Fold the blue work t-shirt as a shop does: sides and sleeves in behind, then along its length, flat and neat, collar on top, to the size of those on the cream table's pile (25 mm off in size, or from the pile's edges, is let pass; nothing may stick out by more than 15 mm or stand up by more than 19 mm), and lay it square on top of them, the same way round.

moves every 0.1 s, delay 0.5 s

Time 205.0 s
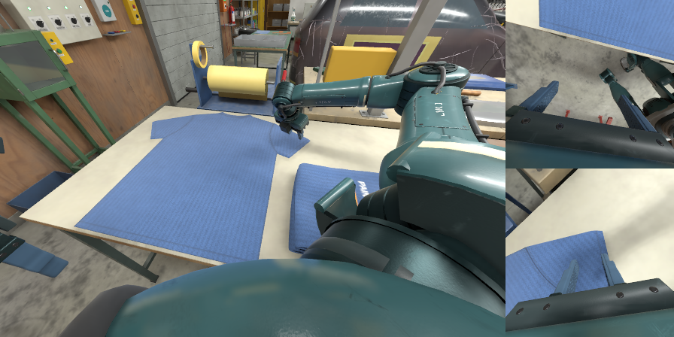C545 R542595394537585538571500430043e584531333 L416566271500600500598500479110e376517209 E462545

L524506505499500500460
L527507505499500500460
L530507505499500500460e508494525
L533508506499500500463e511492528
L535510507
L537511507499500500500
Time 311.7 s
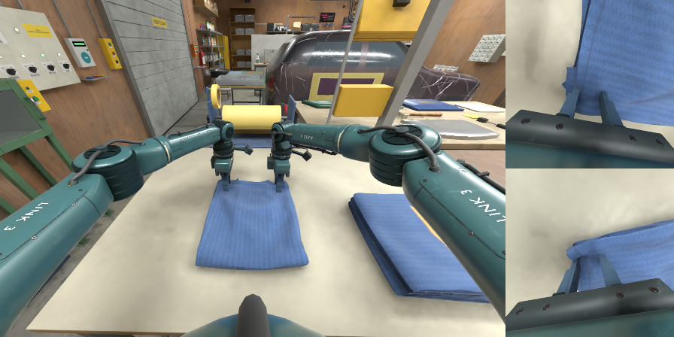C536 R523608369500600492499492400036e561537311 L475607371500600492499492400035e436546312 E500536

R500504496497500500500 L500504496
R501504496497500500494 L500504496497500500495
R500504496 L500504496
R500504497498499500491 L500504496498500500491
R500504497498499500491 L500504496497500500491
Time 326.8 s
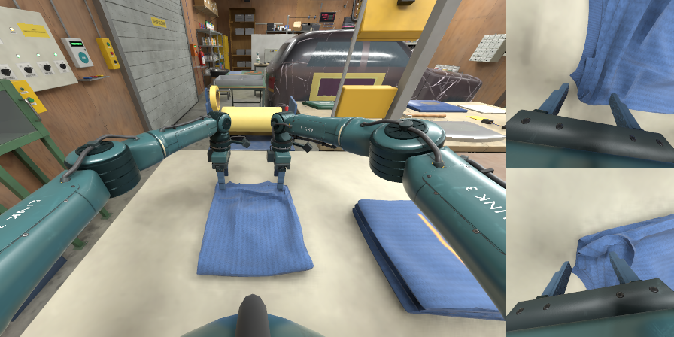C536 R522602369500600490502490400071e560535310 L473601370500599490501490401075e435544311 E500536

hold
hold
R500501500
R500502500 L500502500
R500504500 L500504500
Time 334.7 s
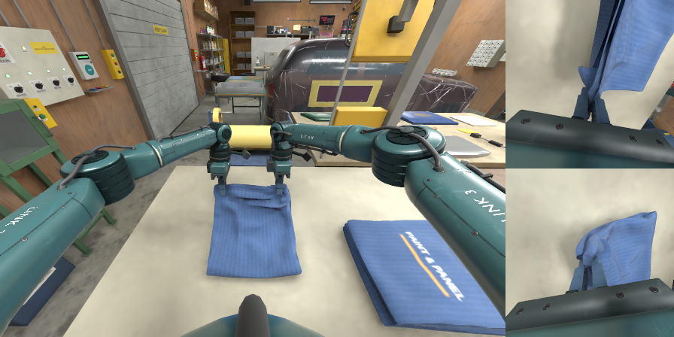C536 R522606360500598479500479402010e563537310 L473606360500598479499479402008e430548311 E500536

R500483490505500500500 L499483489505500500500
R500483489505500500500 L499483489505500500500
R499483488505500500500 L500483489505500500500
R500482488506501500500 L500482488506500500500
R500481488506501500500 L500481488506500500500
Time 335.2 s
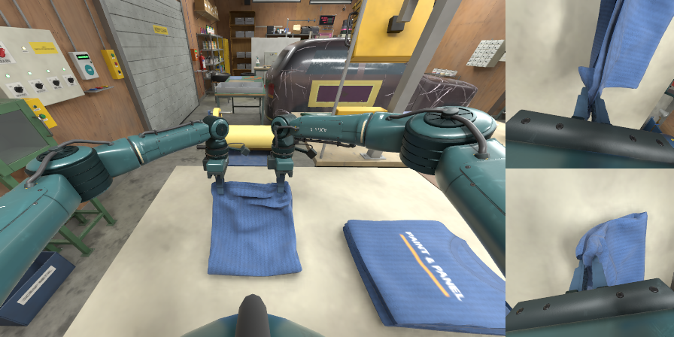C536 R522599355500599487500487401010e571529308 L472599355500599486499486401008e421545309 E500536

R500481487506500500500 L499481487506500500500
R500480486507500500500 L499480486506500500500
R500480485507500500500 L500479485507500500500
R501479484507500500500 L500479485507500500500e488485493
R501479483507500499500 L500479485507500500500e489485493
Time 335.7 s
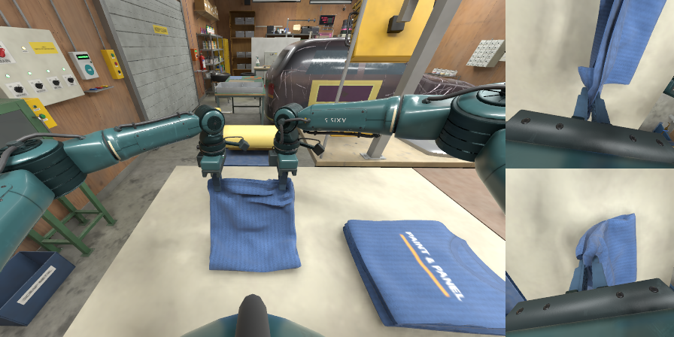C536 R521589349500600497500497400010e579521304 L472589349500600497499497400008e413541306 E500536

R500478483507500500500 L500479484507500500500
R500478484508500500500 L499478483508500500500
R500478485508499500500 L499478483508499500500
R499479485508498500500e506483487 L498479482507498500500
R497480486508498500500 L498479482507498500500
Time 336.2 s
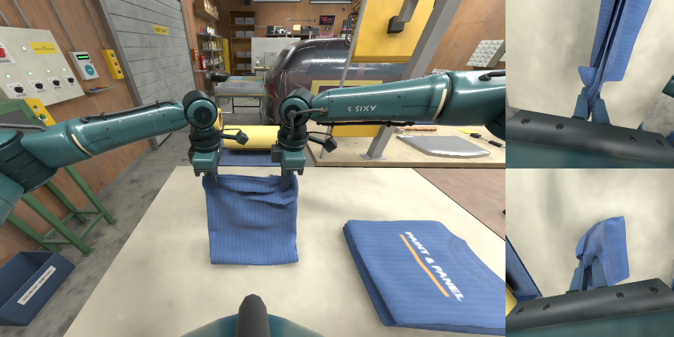C536 R521579341500600510500510400010e585512299 L472579341500600509500509400008e406535303 E500536

R496480488508497500500 L496479482507497501500
R495480489508495500500 L495480481507495501500
R493481492508493500500 L494482480507493501500
R491484495507491501500 L492483481506491501500e495485492
R488485498507490501500 L490484481506490501500e495479489
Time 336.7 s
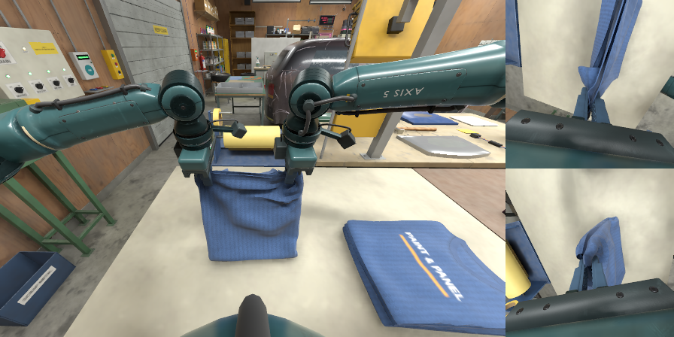C536 R521567332500597524502524403010e590504292 L471568332500597523501523403008e401529299 E500536

R487486500507488501500 L489485481505488501500e495474486
R484486502507487501500 L489487481505487501500e496472485
R482488504507486502500 L488488481504486501500e498473485
R484491504505488502500 L490491485503488501500e499479488
R491496502503493501500 L494495492502493501500
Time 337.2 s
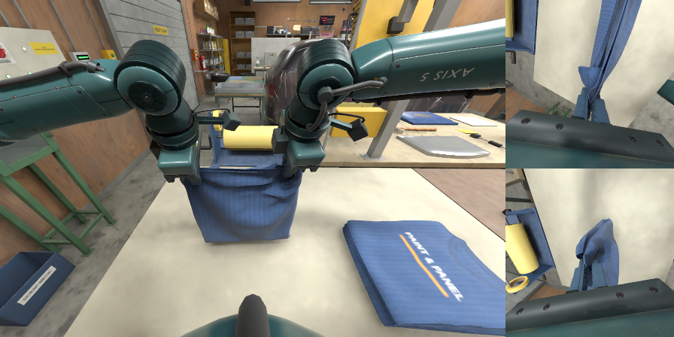C536 R517558328495593537513537408010e592499287 L468558321495594535512535407008e398522296 E500536

hold
L500500500
hold
hold
hold
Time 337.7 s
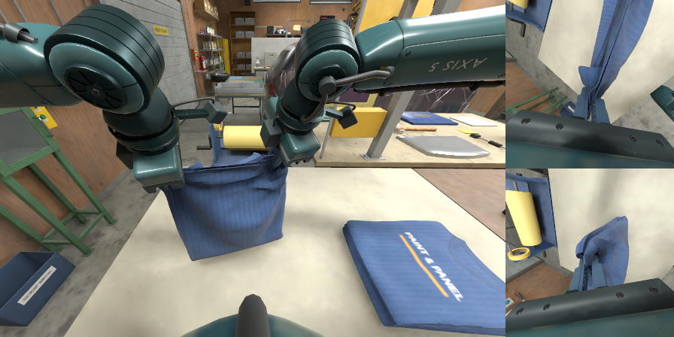C536 R509552329484588544531547417010e591498287 L463552312486591540531542415008e396509288 E500536

hold
hold
hold
hold
R491496503503493501500 L496497492501493501500e502488494
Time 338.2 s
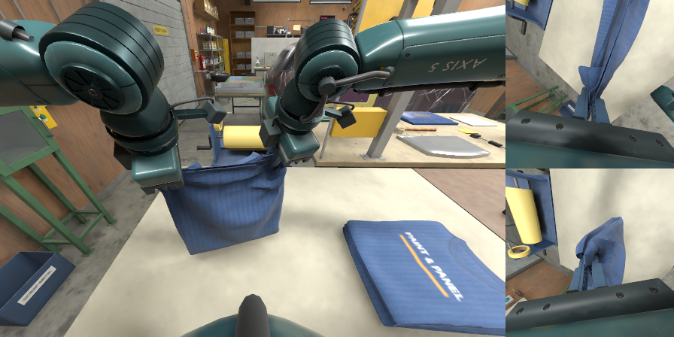C536 R509552329483588545531548418010e591498287 L463552312485590540532543415008e396509288 E500536

R481493506505486502500 L492494484503486502500e504476487
R476492506505484503500 L490491480504483502500e505473484
R475492505505484503500 L489492481503484502500e504476483
R474493505505484503500 L489493483503484502500e505476482
R474494504505484503500 L489494483503484502500e506477482
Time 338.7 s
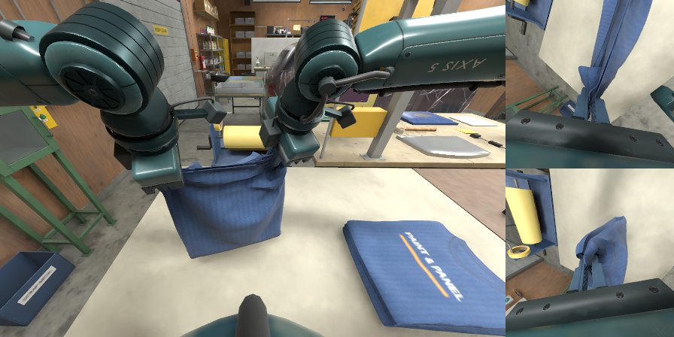C536 R509552329483588545532548418010e591498287 L462552312485590540532543416008e396509288 E500536

R474495503504485504500 L490494483502485502500e506481485
R474496502504485504500 L490495484502485502500e506482485
R473496501504486503500 L490496485502485503500e507482484
R473496500503486503500 L491497485502486503500e507485487
R473497500503486504500 L491497485502487502500
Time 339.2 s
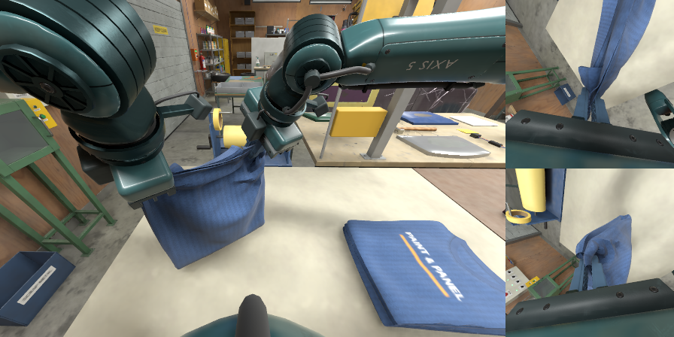C536 R496548332465582545551557435010e589500290 L457548302470587539553549431008e399496280 E500536

R473498500503487504500 L491497487502487502500
R472498499502487504500 L490497488502487503500
R472498499502487504500 L490497489501487503500
R471498499502488504500 L490498489501487502500
R471498499502488503500 L489499490501487502500
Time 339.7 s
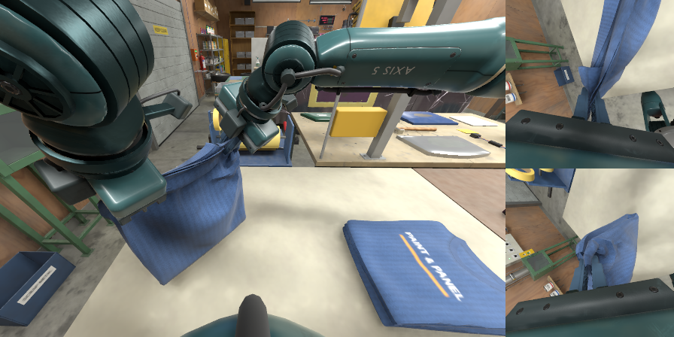C536 R481546333449577538562564454009e584504295 L452546294457584532567554449008e402486272 E500536

R471498498502488503500e481508508 L489499491501488503500
R471499498502488504500 L489498492501489503500
R471499499501489504500 L489498493501489503500
R471499499501489504500 L489499494501489502500
R472499498501490503500 L489499495501489502500
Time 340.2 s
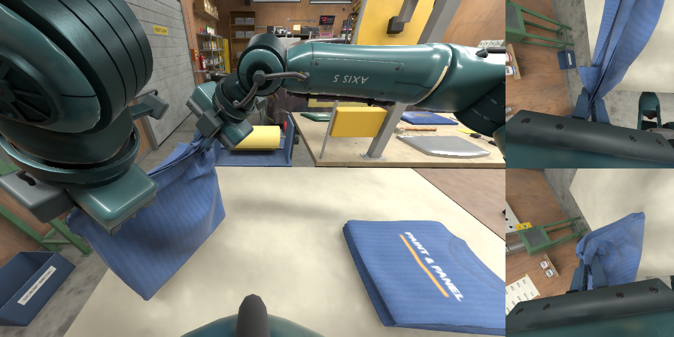C536 R466545333436572528566569471009e576510301 L446545288447582523575558467008e403484269 E500536

R472499498501490503500 L489499495501489502500
R473499498501490503500 L490499495501490502500
R473499498501490503500 L490499496500491502500
R474499498501491503500 L489500497500491502500e496500495
R475500498500491503500 L490500498500491502500
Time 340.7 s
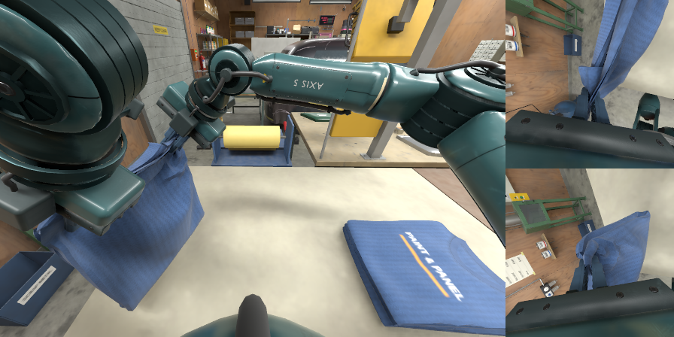C536 R451544332427567515566574486009e565516306 L440544284440579512577561483008e402483266 E500536

R476499498500492503500 L490499498501491502500
R478500498500492503500 L491499498501492502500
R479499498501493503500 L491499498500493502500
R480500497501493502500 L492500498500493502500
R481499498500494502500 L492500499500493501500
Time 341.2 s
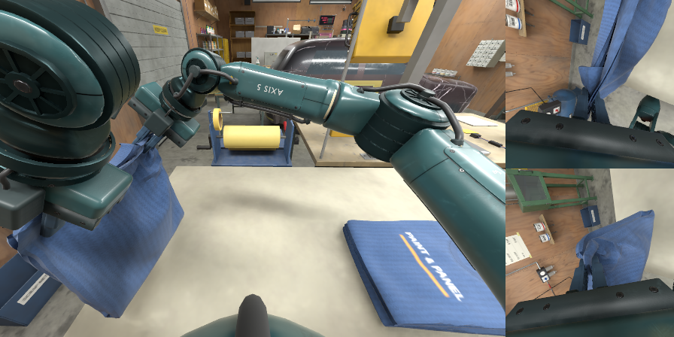C536 R436544331423563502563577498009e551523308 L435544282436577501577564497008e400484265 E500536

R483500498500494502500 L493499499500494501500
R490500499
L499500500
hold
R500499500
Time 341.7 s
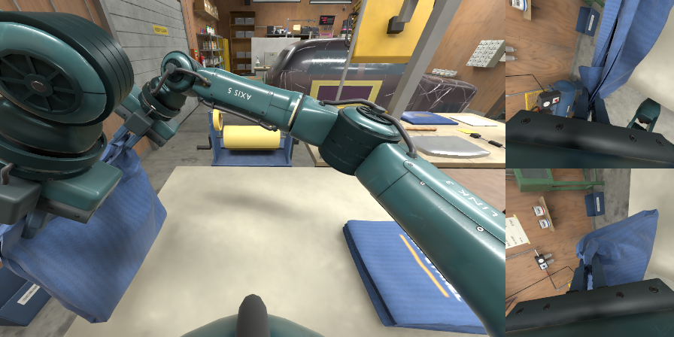C536 R425544330421560491560580507009e538528307 L430544281434575493574566508008e397485263 E500536

hold
hold
hold
hold
hold
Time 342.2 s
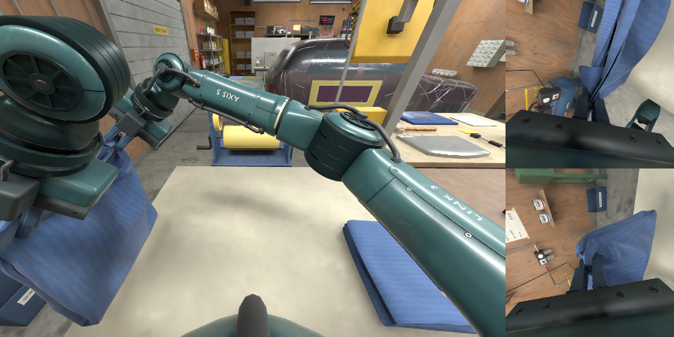C536 R421544330420559488558581509009e532530306 L428544281434574490574567510008e396486263 E500536

hold
hold
hold
hold
hold
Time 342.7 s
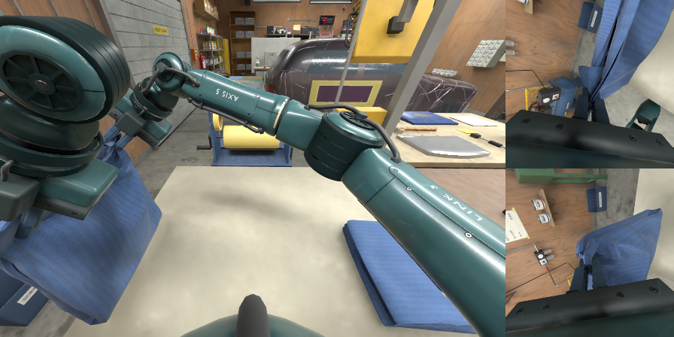C536 R421544330420559488558581509009e532530306 L428544281434574490574567510008e396486263 E500536

hold
hold
hold
hold
hold
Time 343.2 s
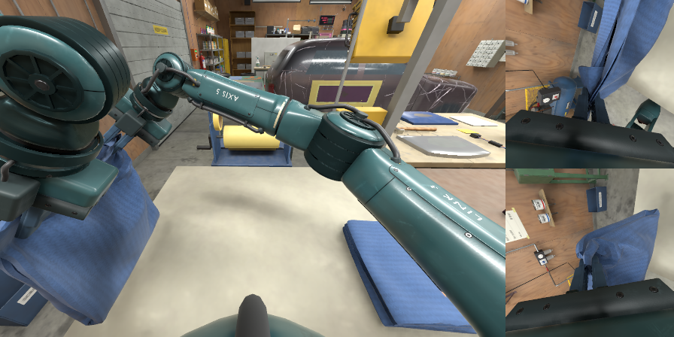C536 R421544330420559488558581509009e532530306 L428544281434574490574567510008e396486263 E500536

B500498500
B500495499
B500492498
B500489498
B500487498
B500485497
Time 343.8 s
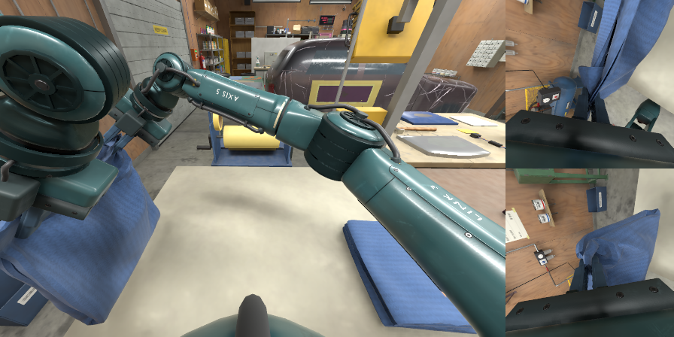C536 R421544330420559488558581509009e532530306 L428544281434574490574567510008e396486263 E500536

B501482497
B501480497
B500478496
B500476495
B500474495
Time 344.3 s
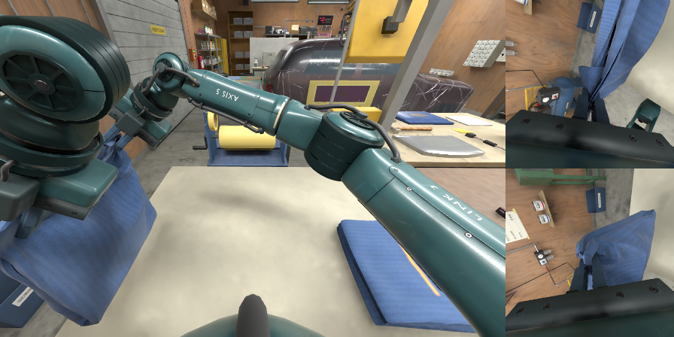C536 R421544330420559488558581509009e531530306 L428544281434574490574567510008e395486263 E500536

B501472495
B501470495
B501468495
B500467494
B500465494
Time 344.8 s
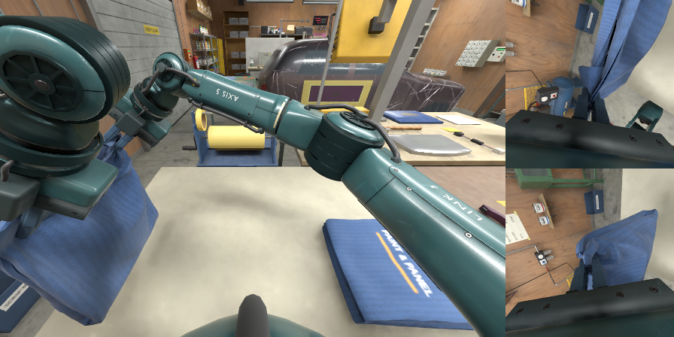C536 R421544330420559488558581509009e530530306 L428544281434574490574567510008e395486263 E500536

B501464494
B501463493
B501462493
R500500500 B500461493
B500460493
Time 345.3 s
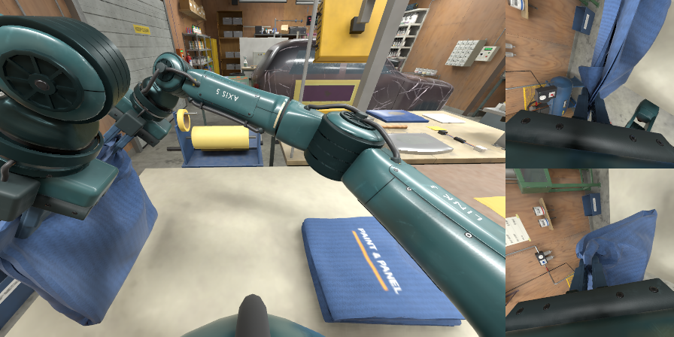C536 R421544330420559488558581509009e530530306 L428544281434574490574567510008e394486263 E500536

B500460493
B501460493
B501460493
B501459492
B501459492
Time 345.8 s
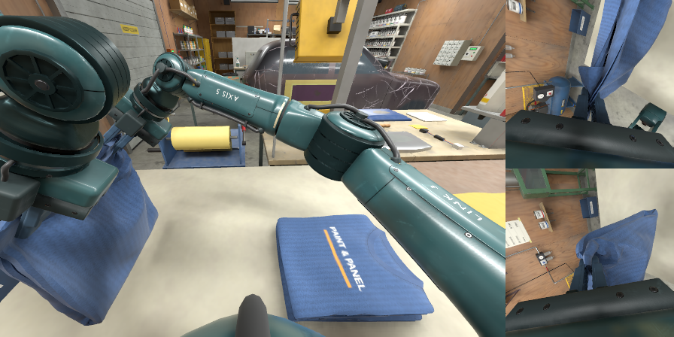C536 R421544330420559488558581509009e529530306 L428544281434574490574567510008e394486263 E500536

B501459493
B500460493
B500461493
B501462493
B501462494
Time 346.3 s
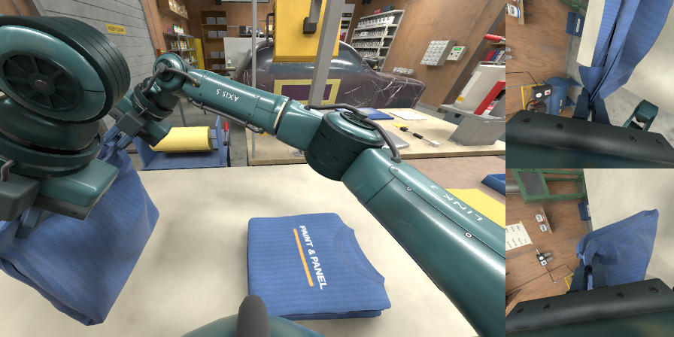C536 R421544330420559488558581509009e529530306 L428544281434574490574567510008e394486263 E500536

B501464494
B500465494
B500466494
B500468494
B501469494
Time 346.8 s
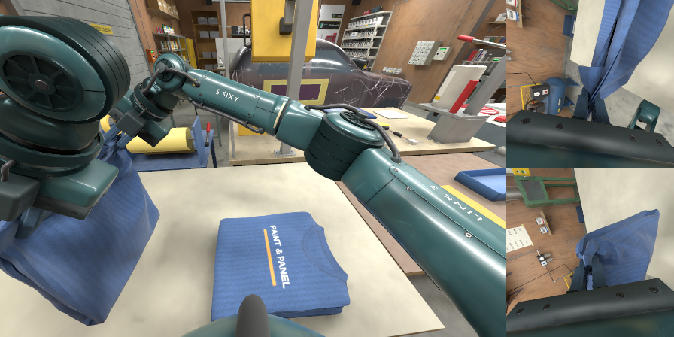C536 R421544330420559488558581509009e530530306 L428544281434574490574567510008e394486263 E500536

B501471495
B501473495
B500474495
B500477496
B500479497
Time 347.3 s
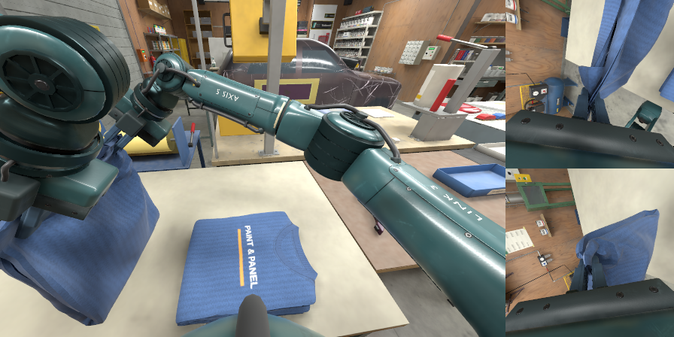C536 R421544330420559488558581509009e530530306 L428544281434574490574567510008e394486263 E500536

B501482497
B501484497
B500486497
B500488498
B500491498
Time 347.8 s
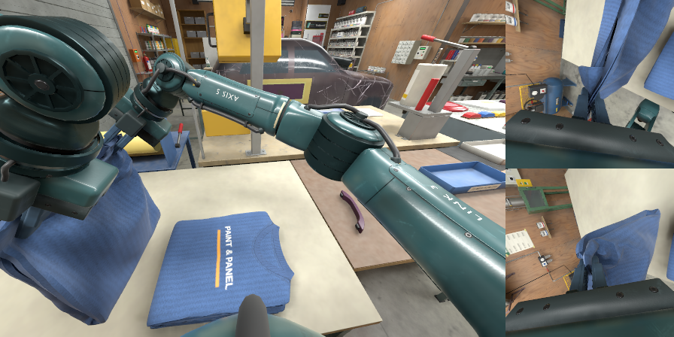C536 R421544330420559488558581509009e530530306 L428544281434574490574567511008e395486263 E500536

B500494499
B500497499
hold
hold
hold
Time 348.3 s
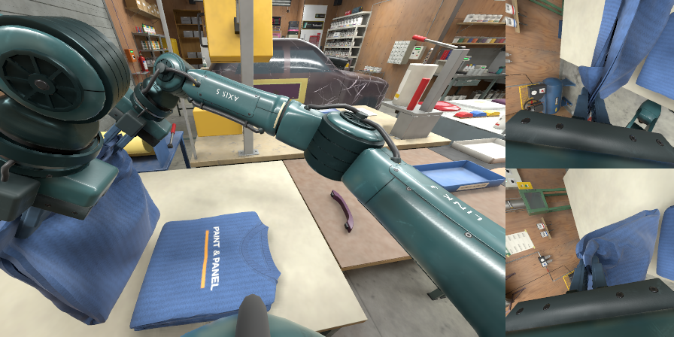C536 R421544330420559488558581509009e531530306 L428544281434574490574567511008e395486263 E500536

hold
hold
hold
E505505
E525522
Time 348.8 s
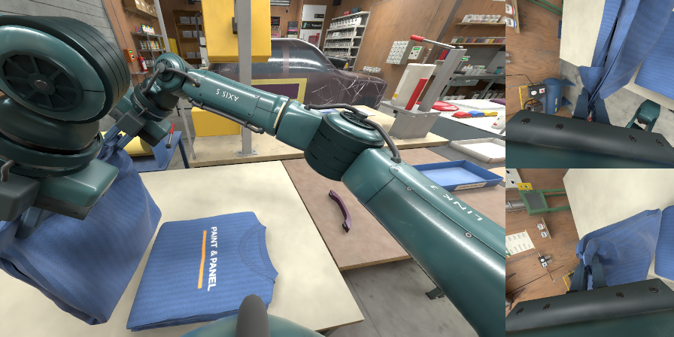C536 R421544330420559488558581509009e532530306 L428544281434574490574567511008e396486263 E500536

E551545
E569561
E565558
E543539
hold
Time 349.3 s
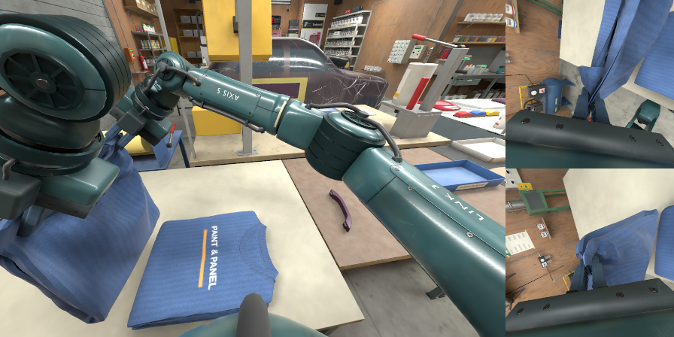C537 R422544331420559489558581508009e533530306 L429544282434574491574567510008e396485264 E501537

hold
hold
hold
hold
hold
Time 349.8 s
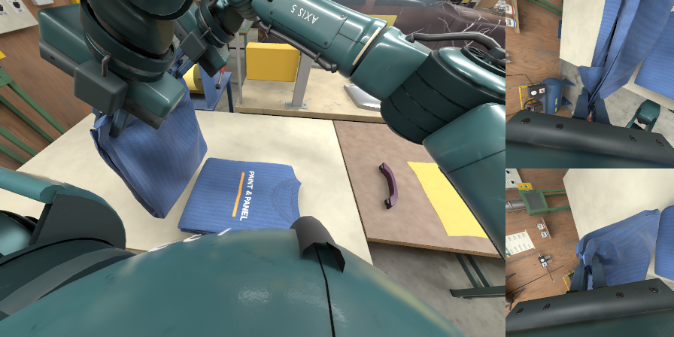C551 R454538351420559512558581492009e553524296 L447539302434574510574567488008e411480295 E517551

hold
hold
hold
hold
hold
hold
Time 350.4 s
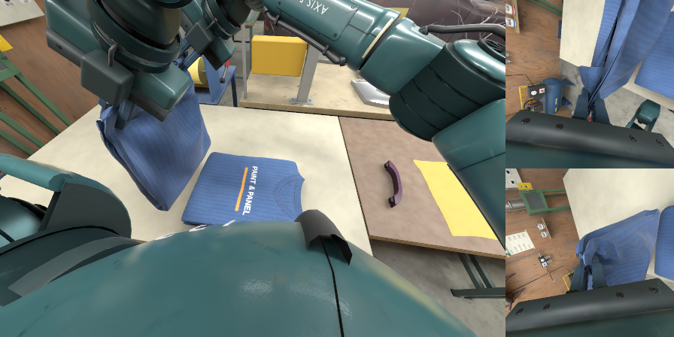C552 R456538352420559513558581491009e554524295 L448538303434574511573567487008e412480296 E518552

hold
R499504500500499500500 L501503500501499500500
R497508501500497501500 L501507500501497500500
R496510501500496501500 L501510500500496500500
R496511501500497501500 L502511500500496500500
R496512500500497500500 L503512500500497500500
R498514501500497500500 L504514499501497500500
R501514501500497500500 L505515500501497500500
R504515500501498500500 L507515500
R508516499 L509515499500499500500
R511516499500499500500 L511516498
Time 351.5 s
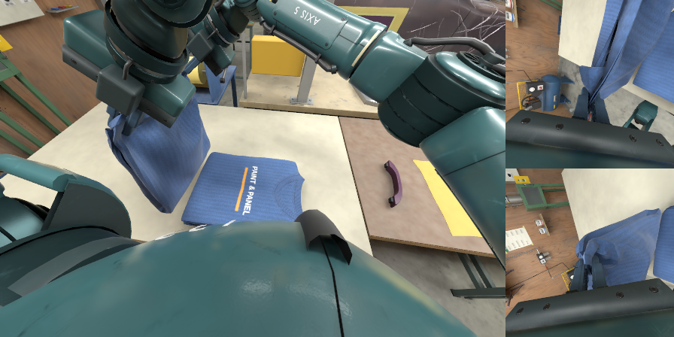C552 R455542352419558510558581493009e552527296 L449542303434574508574567491008e413480298 E518552

R514517498 L514517498
R516517498500500500500 L515517498
R517518498500501499500 L516517498500501500500
R518518497500501499500 L516518498
R518517497500501499500 L516518497e526501507
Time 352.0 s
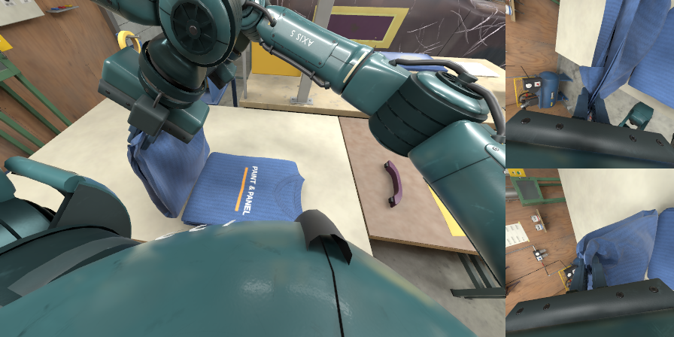C552 R456550352419558507558581496009e553532296 L452550303433574506574567494008e420481302 E518552

R518517497500501499500 L516517497500501500500e527502507
R518517497 L516517497e527504508
R518517497500501499500 L516517497501501500500
R518517498 L516517497
R518517497500501499500 L517517497500501500500
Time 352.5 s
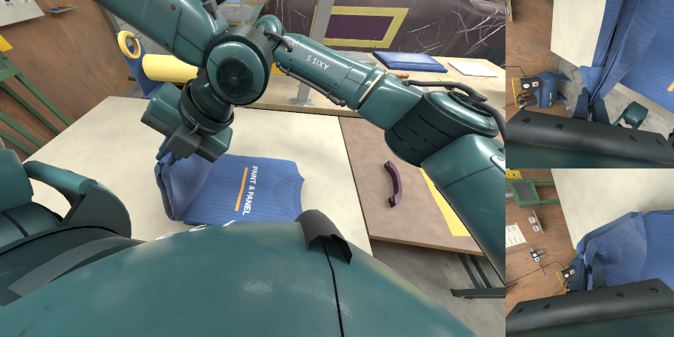C552 R464559351420559507559581495009e562538296 L460559302433574506573567493008e432482308 E518552

R517516497 L516516498
R516515497500500499500 L515515498
R516515498500500499500 L514515497501501500500
R515514498500501499500 L514514497
R515514498500501499500 L514513498500501500500
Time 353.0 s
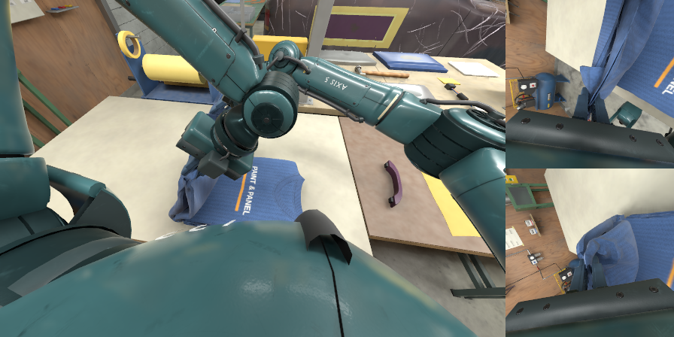C552 R473569350421560509560580493009e572543294 L468569300433573507573568492008e447484312 E518552

R514513497 L512513498
R512511498500500499500 L511512498
R511510498 L511511498
R510509498500500499500 L509509499
R509509499 L507508499500501500500
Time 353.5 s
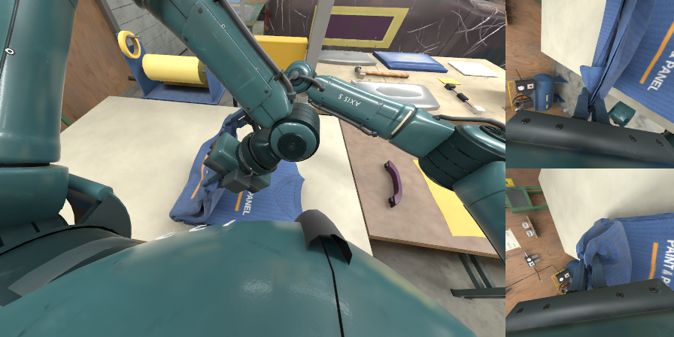C552 R482577348422562510561579492009e580547291 L476577299432573509573568491008e460489315 E518552

R505505500 L505505499
hold
hold
R500500500
hold
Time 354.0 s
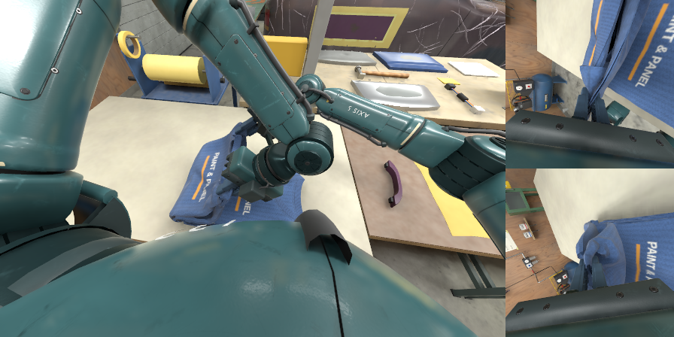C552 R489583347423563510562578492009e585551289 L482583298432573509572568491008e468494316 E518552

hold
R504501499 L503501500501499500500
R509502498501501500500 L507502499
R512503498 L510503498
R513503498500500499500 L512503498
R514504497 L513504498
R515505497500500499500 L515505498
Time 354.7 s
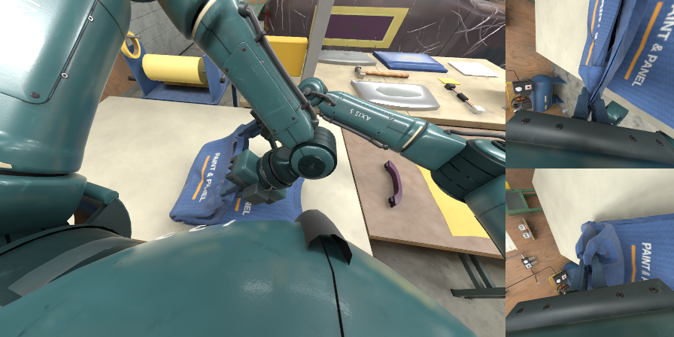C552 R490584347423563510562578492009e586551288 L483584298432573509572568490008e469495316 E518552

R516506498e512500493 L516506498500501500500
R516506498e511499494 L516506497
R517507497500500499500 L516507497
R517508497 L517508497501500501500
R517509497500501499500 L516510497
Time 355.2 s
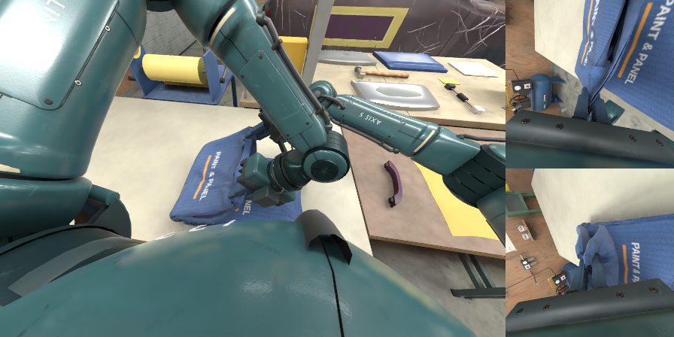C552 R496586346424564511563577492009e591552285 L489586297432573509572568491008e474497315 E518552

R516510497 L515511498
R516512498500500499500 L515511498e510518503
R515512498 L515512498500501500500e510521504
R514512498500500499500 L514513498
R513512498500501499500 L513513497e510518500
